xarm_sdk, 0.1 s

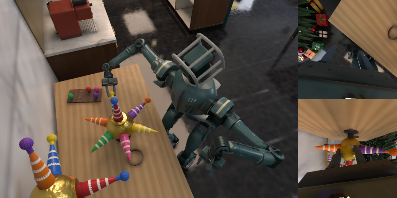R 332 -463 133, 48 77 -42, -88 41 -26, 38. L 335 337 269, 25 0 -97, 0 -100 0, 66. Base. Camera 764 387 1334, -40 -43 -81, -72 70 -1
right.set_servo_cartesian([332.2, -463.2, 132.7, -148.4, 60.3, -86.8])
right.set_gripper_position(297)
left.set_servo_cartesian([334.8, 337.4, 269.1, 179.8, -14.4, -0.2])
left.set_gripper_position(512)
base.move(0.0, 0.0, 0.0)

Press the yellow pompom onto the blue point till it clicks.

right.set_servo_cartesian([336.3, -454.9, 132.7, -148.5, 60.3, -86.9])
right.set_gripper_position(268)
